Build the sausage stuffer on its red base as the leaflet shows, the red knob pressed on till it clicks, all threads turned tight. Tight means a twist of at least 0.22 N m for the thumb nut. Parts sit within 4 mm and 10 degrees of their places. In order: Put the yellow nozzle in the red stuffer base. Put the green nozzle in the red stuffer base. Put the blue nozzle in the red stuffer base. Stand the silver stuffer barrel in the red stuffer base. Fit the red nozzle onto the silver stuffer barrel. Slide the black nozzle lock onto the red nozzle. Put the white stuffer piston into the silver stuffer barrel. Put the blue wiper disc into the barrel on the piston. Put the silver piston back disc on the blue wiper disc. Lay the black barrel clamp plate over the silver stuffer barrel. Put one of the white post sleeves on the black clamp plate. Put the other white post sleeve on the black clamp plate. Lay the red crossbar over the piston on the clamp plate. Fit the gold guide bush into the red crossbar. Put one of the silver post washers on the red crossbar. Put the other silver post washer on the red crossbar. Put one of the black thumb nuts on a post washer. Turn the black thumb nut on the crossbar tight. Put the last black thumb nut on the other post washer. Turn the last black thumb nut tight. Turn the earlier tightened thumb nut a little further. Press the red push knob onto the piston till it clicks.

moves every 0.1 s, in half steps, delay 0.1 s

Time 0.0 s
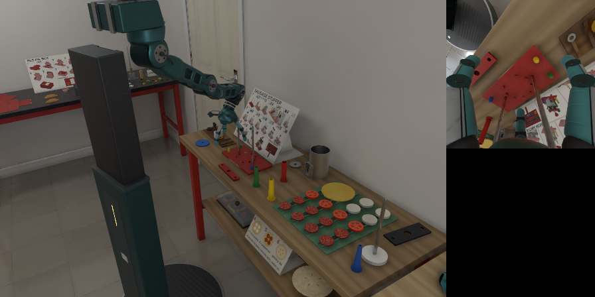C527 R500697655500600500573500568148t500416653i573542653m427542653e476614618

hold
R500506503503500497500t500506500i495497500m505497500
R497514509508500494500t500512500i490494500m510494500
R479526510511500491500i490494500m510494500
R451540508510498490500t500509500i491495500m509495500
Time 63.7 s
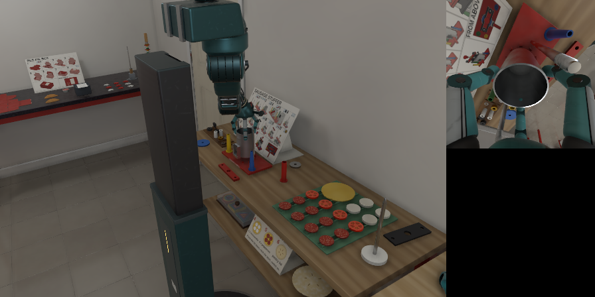C527 R521688647501600500411501454082t500450652i543525652m458524652e502620573

Rm537483488
Rm537483488
Rm537483488
Rm537484488
Rm537484488
Rm537484488
R500500500499498502500m537484488
R500504500m537484488
R501506498m537484488
R501508498i463479487m537484488
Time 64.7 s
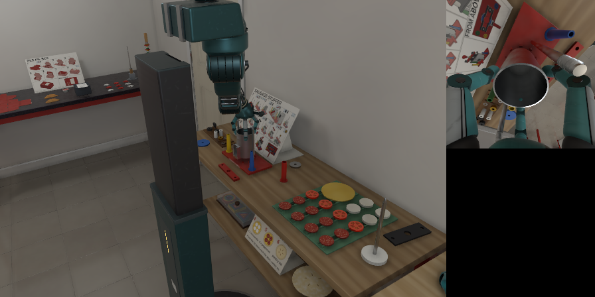C527 R521690647500600499412500453082t500450652i543525652m458524652e502620574

R501510498m537484488
R500508500m537484488
R500506500m537484488
R500506500m537484488
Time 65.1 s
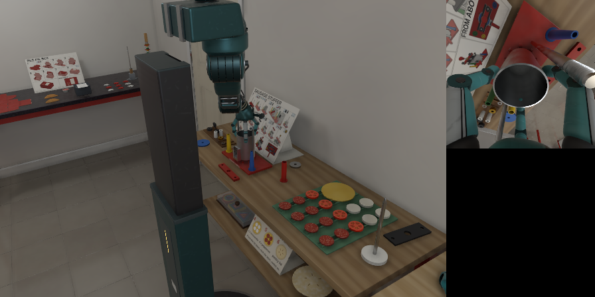C527 R521692647500600499412500453082t500450652i543525652m458524652e502619574

R500508500m537484488
R500508500m537484488
R498504499m537484488
R499500497i463479486m537484488
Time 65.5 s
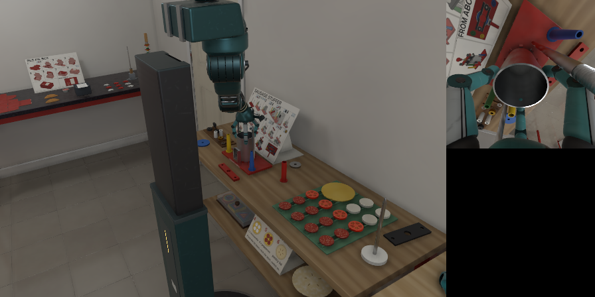C527 R521694647500600499412500453082t500450652i543525652m458524652e502618575

Rm537484488
Rm537484488
Rm537484488
R500502500t500517497i476486494m523490495
Rt500503500i496498500m504498500
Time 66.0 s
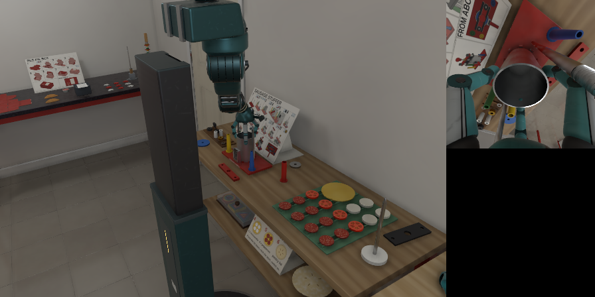C527 R521694647500600500412500453083t500450652i544525652m457525652e502618575

Rt500499500i501500500m499500500
Rt500499500i501501500m499501500
Rt500498500i501501500m499501500
Rt500498500i501501500m498501500
Rt500493500i506503500m493504500
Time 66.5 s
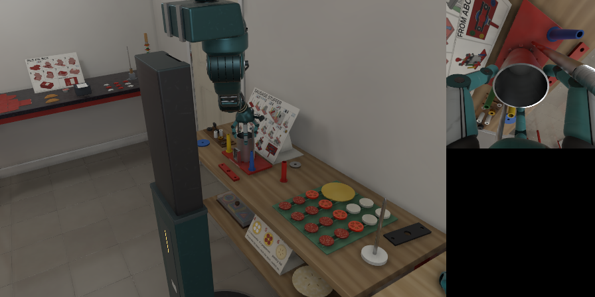C527 R521694647500600499412500453088t500447652i546527652m455526652e502617576

Rt500493500i507504500m493504500
Rt500495500i505503500
Ri502501500m498501500
hold
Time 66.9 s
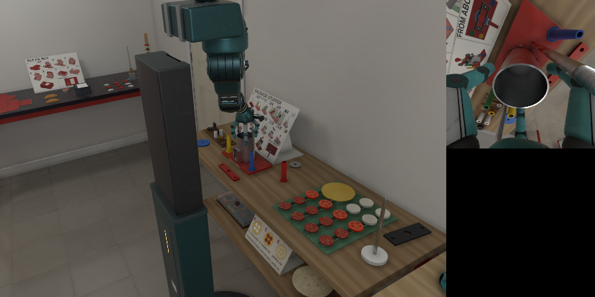C527 R521694647500600499412500453102t500441652i552530652m449530653e502617576

hold
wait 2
R500492500
R500476500
R501462498
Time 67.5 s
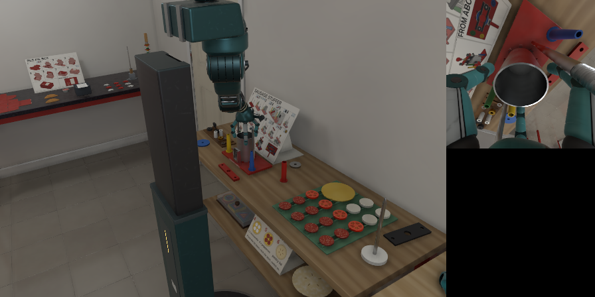C527 R521691647500600500412500453102t500441652i552530652m449530653e502619575

R501454498
R501460498
R500478500
hold
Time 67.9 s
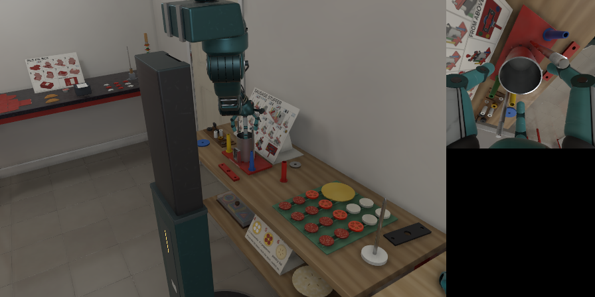C527 R521684646500600500412500453102t500441652i552530652m449530653e502621573

hold
hold
R501494489t500506500i496498500m504498500
R501482476501498498500t500511500i491495500m509495500
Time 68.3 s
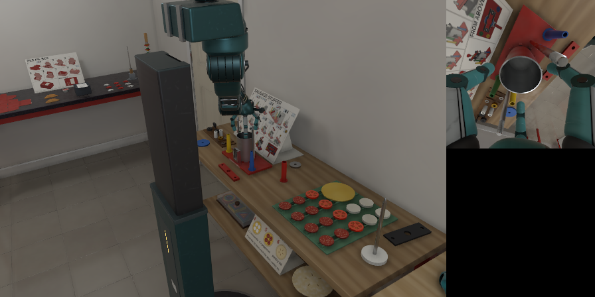C527 R521684646500600499412500453101t500441652i551530652m449529653e502622572

R500462462497492492500t500512500i489494500m510494500
R496440451493484483500t500510500i489494500m510494500
R493430440489474474500t500503500i495497500m505497500
R494432434485466465500t500513498i484491497m516491497
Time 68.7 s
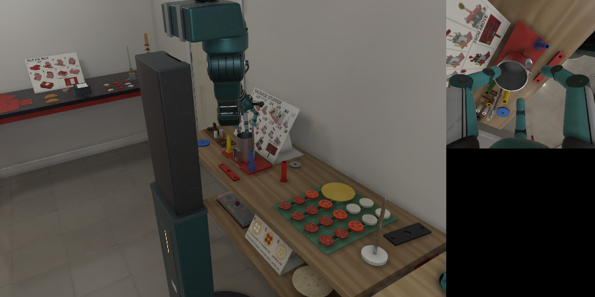C527 R521672635512599497418508443075t500454652i540523652m460523653e499631563

R503450429484462458500t500503500i498499500m502499500
R513472428484462458500t500510499i488493498m512493498
R521500430484462458500t500496501i505503501m495503501
R527522435482460457500
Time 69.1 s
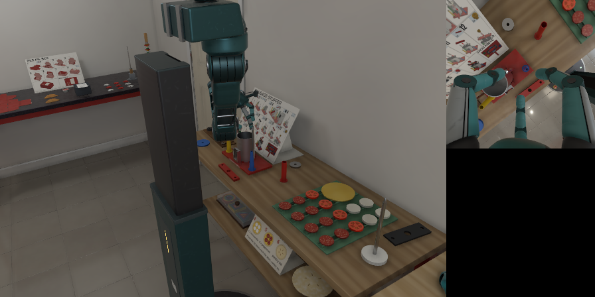C527 R524665620544590494443522421056t500462651i531518651m469518651e495641548

R531538442482460457500
R529546450484460458500i503502501
R527552453484460458500
R527556453486462459500
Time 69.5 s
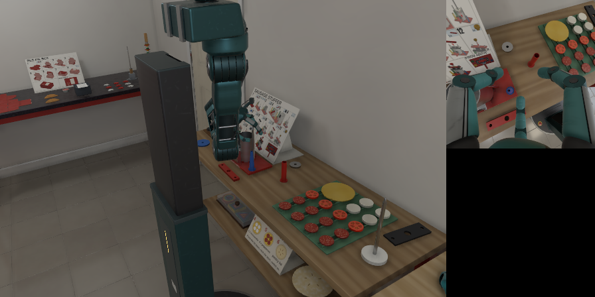C527 R532675607574567503482523404069t500457652i538522653m463522652e496649527

R529560454486462459500
R530562455487460457500
R534568452487460457500
R535572451485462460500
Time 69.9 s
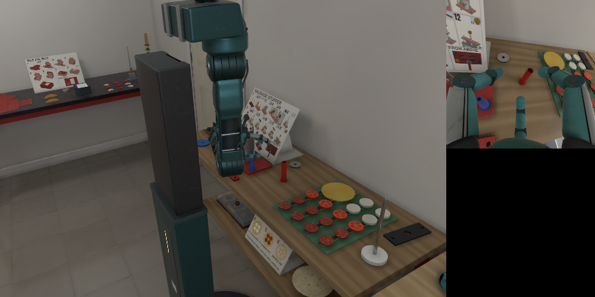C527 R539689597588542521517512402070t500457652i538522653m463522652e499651506

R533570454486468466500
R532564460492474473500
R529556470495482484500
R525544479496490491500
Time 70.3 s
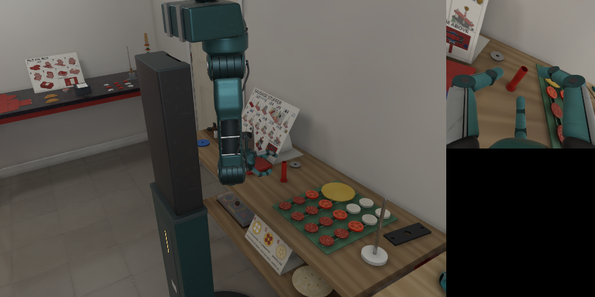C527 R545701590590529533534501406070t500457652i538522653m463522652e499651498

R522528489
R519516499
R514508503
R509502505
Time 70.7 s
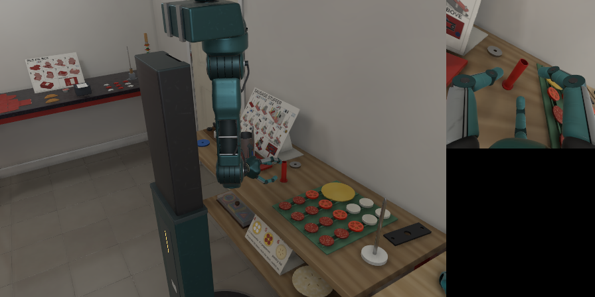C527 R549705589590527534536500407070t500457652i538522653m463522652e498651499

R504500502
hold
hold
R500500500
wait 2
R509504505
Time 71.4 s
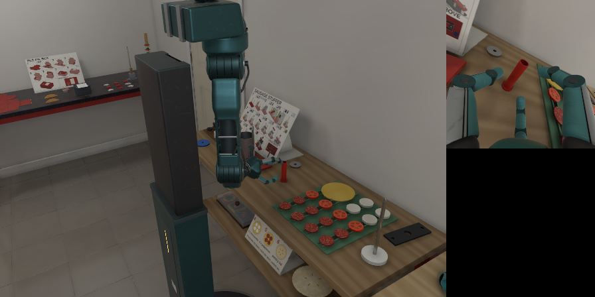C527 R550705589590527534536500407070t500457652i538522653m463522652e498651499

R517508507
R525512509
R527516512
R529516513
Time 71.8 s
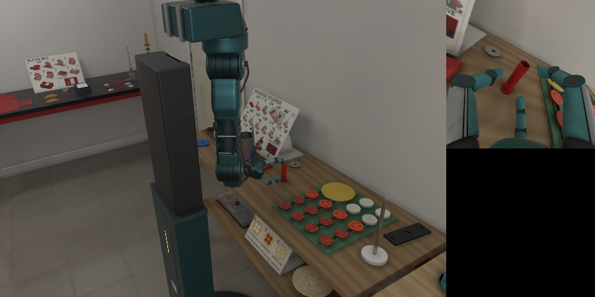C527 R555708591590527534536500407070t500457652i538522653m463522652e498651504

R528516510
R523512508
R517508507
R512506504
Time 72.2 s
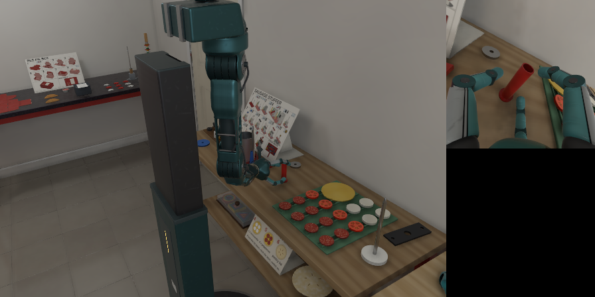C527 R560711593590527534536500407070t500457652i538522653m463522652e500651509

R507504504
hold
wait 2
Rt500505500i495497500m505497500
Rt500511500i490494500m509495500
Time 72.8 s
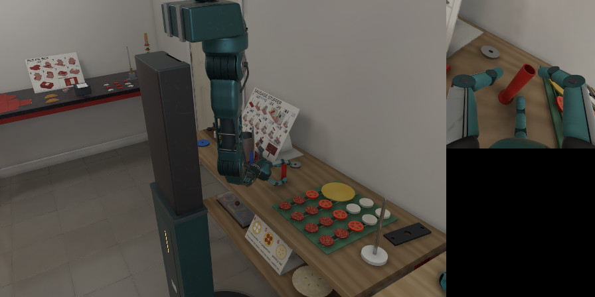C527 R561711593590527534536500407068t500458652i537521653m463521652e500651510

Rt500511500i489494500m510494500
Rt500511500i489494500m510494500
Rt500511500i489494500m510494500
Rt500511500i494496500m510494500
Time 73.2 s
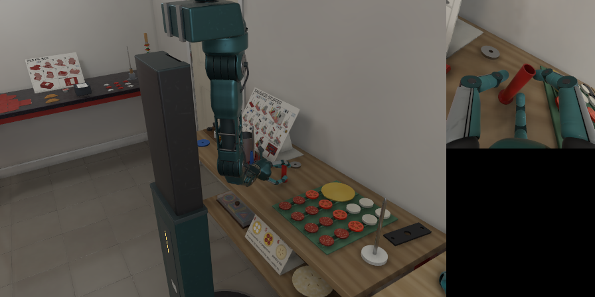C527 R561711593590527534536500407040t500472652i524514653m475514652e500651510

Rt500504499i494497498m505497498
Rt500508497i488493495m512493495
Rt500513494i481489491m517490491
Rt500515494i484491492
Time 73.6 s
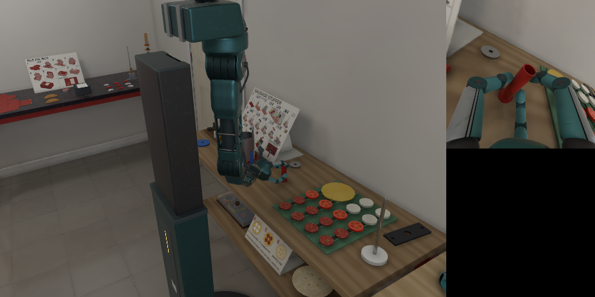C527 R561711593590527534536500407024t500476652i515508650m483510650e500651510

R500492500t500517493i489493495
R500476500t500517493i494496497m510493495
R501462503507504508500t500516493i495496497m509493495
R499458506519510524500i495495497m509492495
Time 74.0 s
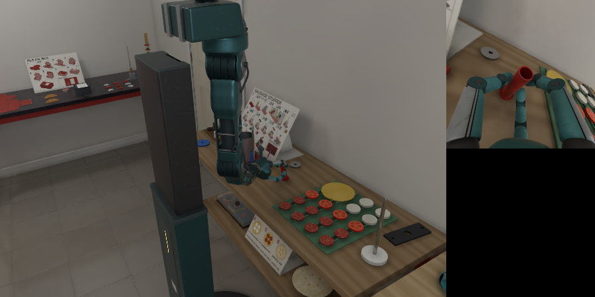C527 R561708593590528534535501406020t500476652i512507649m485509649e499651507

R495462509527514535500i495495497m508492495
R496464512533516540500t500517492i495494497m508491495
R496466512537518542500i496494497m507491495
R496470512538518545500i496494497m507490495
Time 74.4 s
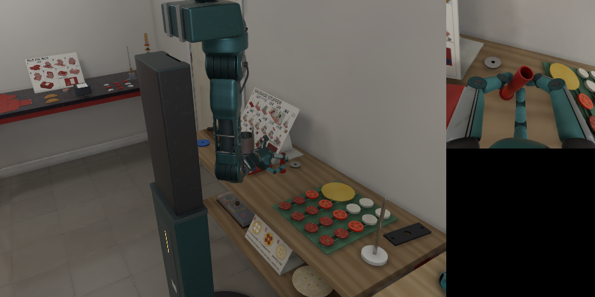C527 R560699596582546533518534408020t500476652i512507649m485509649e498651503

R497472510539516545500t500517493i496493497m507490496
R498472508539516543500i497493497m506489495
R498474508539516543500i497492497m506489495
R498476508540514544500t500517492i498492497m506488495
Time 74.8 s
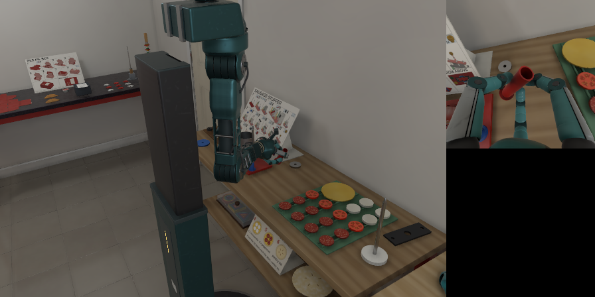C527 R559694598568561540490561422020t500476652i512507649m485509650e497651501

R499476506540512544500i498492497m506488495
R498476504540512544500i498492498m505488496
R499478502540512544500i499492498m505488495
R501478503540512544500t500518492i499492498m505487495
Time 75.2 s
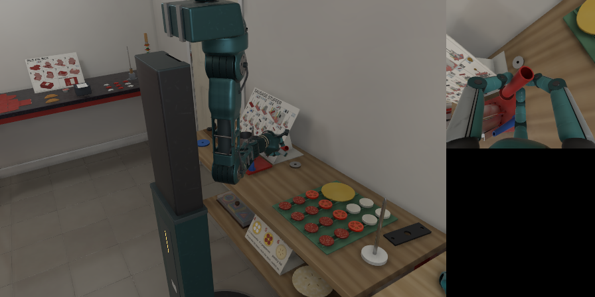C527 R558689599552567553464574443020t500476652i512507649m485509650e495651499

R501478503541510542500i499492498m505487495
R500480504541510542500i500492498m504487496
R499482502541510542500i500491499m504487496
R499482502543510543500i500491499m504487496
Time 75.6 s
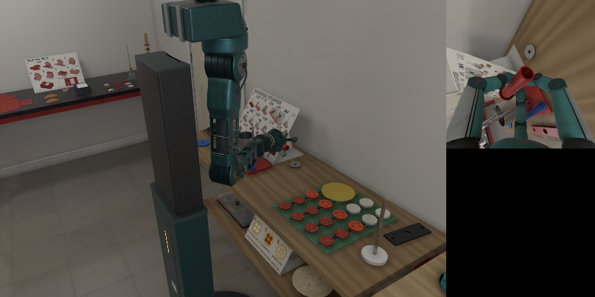C527 R558685601536561570436571470020t500476652i512507650m485509650e494651498

R499482502543508543500i500491498m505487495
R500482500543508543500i500491498m505487496
R500482500543508543500i500490498m505487496
R500484500543508543500i500491498m505487496
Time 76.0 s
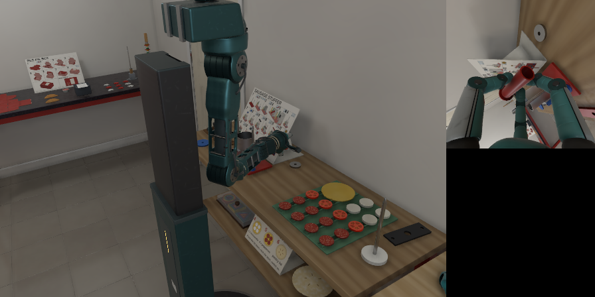C527 R557680601523545586415552496021t500476652i513507650m485509650e492650497

R499484502543506543500t500518491i501491498m505487495
R500484500546506542500i500491498m505487495
R498484499546506542500i500491498m505487495
R498482499545506544500i500491498m505487495
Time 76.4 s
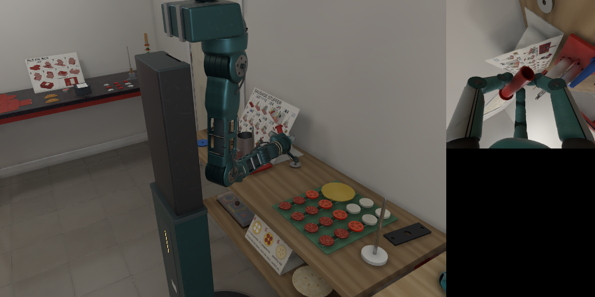C527 R557676601517520596403521513020t500476652i513507650m485509650e492650497

R500484500545506544500i500491498m505487495
R500484500543506543500i500491498m505487495
R500484500543506543500i500490498m505487495
R500484500544506541500i500490498m505487495
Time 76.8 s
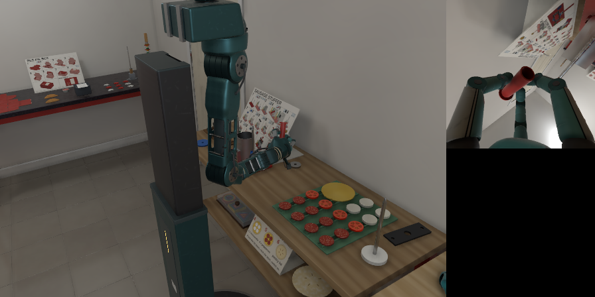C527 R557672601520493598403484518020t500476652i513507650m485509650e492650498

R498484499544504541500i500490498m505487495
R498482499545504544500i500490498m505487495
R499482497545504544500i500490498m505487495
R501484498543504543500i500490498m505487495
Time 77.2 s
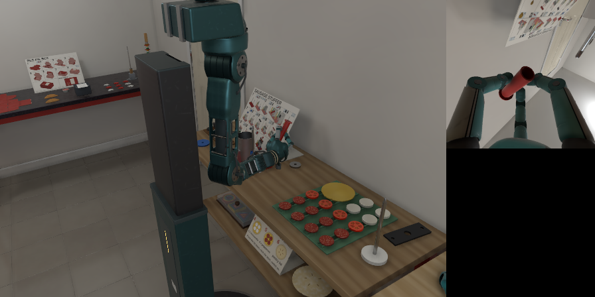C527 R557667601532465588417445508020t500476652i513507650m485509650e494651498

R501484498543504543500i500490498m505487495
R498482499543504543500i500490498m505487495
R499482497541504542500i500490498m505487495
R499480497541504542500i500490498m505487495
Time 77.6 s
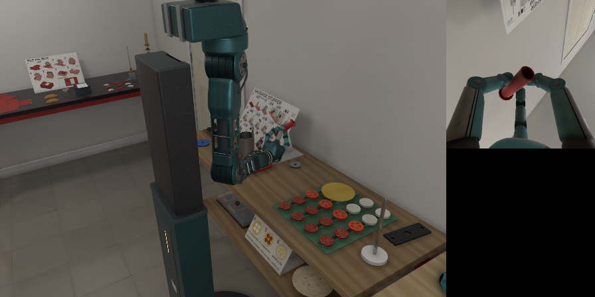C527 R557663600546452575436424491020t500476652i513507650m485509650e496651499

R499480497543504543500i500490498m505487495
R499478497543502543500i500490498m505487495
R499478497540502544500i500490498m505487495
R500478496540502544500i500490498m505487495
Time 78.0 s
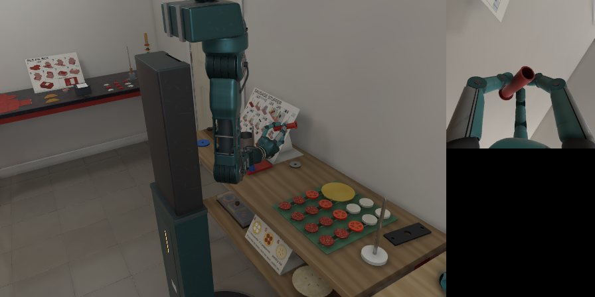C527 R558658599565449556463414465020t500476652i513507650m485509650e497651500

R500478496540502544500i500490498m505487495
R503476495539502545500i500490498m505487495
R503476495539502545500i500490498m505487495
R501476494539500545500i500490498m505487495
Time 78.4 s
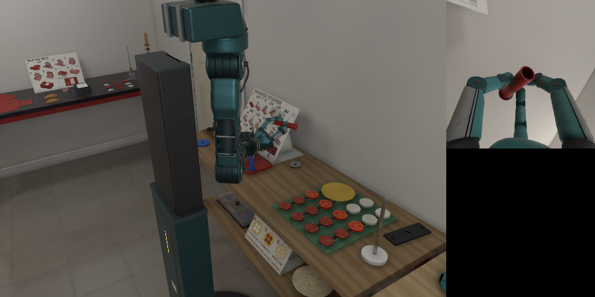C527 R559653597584462538494423436020t500476652i513507650m485509650e498651499

R503474495538500547500i500490498m505487495
R504472493537500546500i500490498m505487495
R504470493537500546500i500490498m505487495
R505468491536500548500i500490498m505487495
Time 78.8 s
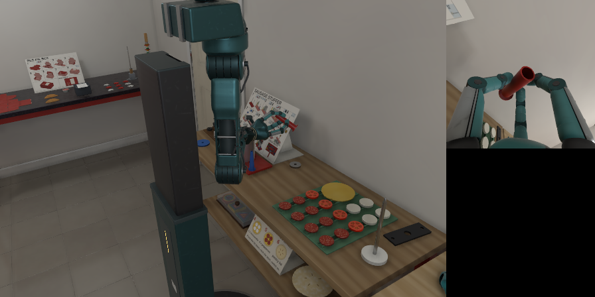C527 R559648595594484530518448417020t500476652i513507650m485509650e498651498

R506466492535500550500i500490498m505487495
R505466494533500549500i500490498m505487495
R505464494532498546500i500490498m505487495
R505464496527498543500i500490498m505487495
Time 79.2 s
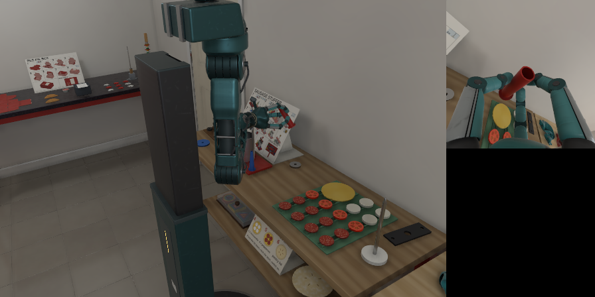C527 R560642594595509530531477408020t500476652i513507650m485509650e497651499

R504470497523498534500i500490498m505487495
R503478499517498524500i500490498m505487495
R500486500509498514500i500490498m505487495
R500492500502500505500i500490498m505487495
